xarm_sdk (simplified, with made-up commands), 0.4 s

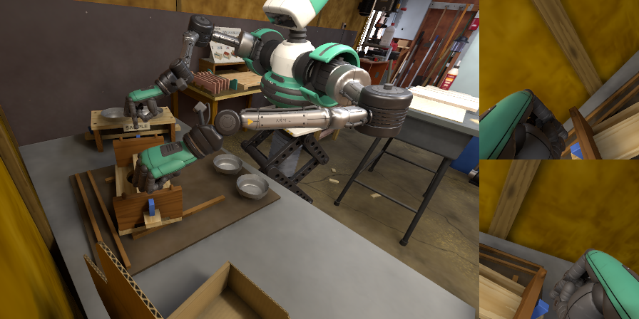R 633 30 163, 28 10 -96, 96 -6 27, 0, tips 21 44 81, 18 47 124, 6 44 74, -10 40 66, -22 39 60. L 644 345 159, 26 -12 -96, -96 1 -27, 0, tips 21 -44 80, 17 -48 124, 6 -43 74, -10 -40 66, -22 -39 60. Base. Camera 680 763 502, -43 -72 -53, -89 45 11
right.set_servo_cartesian([633.3, 29.7, 163.1, 164.2, -6.2, 88.3])
right.set_gripper_position(0)
right.move_thumb(20.9, 43.7, 80.5)
right.move_index(17.8, 46.7, 124.2)
right.move_middle(6.2, 43.6, 74.4)
right.move_ring(-10.1, 39.9, 65.8)
right.move_little(-22.3, 39.2, 60.1)
left.set_servo_cartesian([643.6, 345.2, 159.3, -164.4, -6.2, -92.4])
left.set_gripper_position(0)
left.move_thumb(21.2, -43.8, 80.3)
left.move_index(17.2, -47.6, 124.5)
left.move_middle(5.8, -43.4, 74.3)
left.move_ring(-10.1, -40.1, 66.2)
left.move_little(-22.4, -38.6, 59.7)
base.move(0.0, 0.0, 0.0)

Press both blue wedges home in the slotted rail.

right.set_servo_cartesian([629.9, 31.2, 139.2, 163.7, -6.1, 87.9])
right.move_thumb(21.4, 44.1, 79.8)
right.move_index(17.5, 48.0, 124.3)
right.move_middle(6.1, 43.4, 74.8)
right.move_ring(-10.2, 39.9, 65.7)
right.move_little(-22.3, 39.2, 60.0)
left.set_servo_cartesian([643.7, 346.2, 132.5, -164.4, -6.2, -92.9])
left.move_thumb(21.2, -44.4, 81.0)
left.move_index(17.1, -46.9, 124.0)
left.move_middle(5.7, -43.1, 74.3)
left.move_ring(-10.0, -39.9, 66.7)
left.move_little(-22.4, -38.6, 59.6)
